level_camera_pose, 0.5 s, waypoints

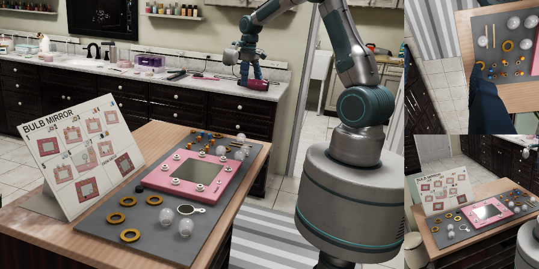R 208 333 1490, 0 100 0, -71 0 -70, 90. Base. Camera 609, 2 37 93, 100 -6 0
R552583623500600500429500430090 B500500500

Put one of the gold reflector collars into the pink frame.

R551599623500600500427500431090
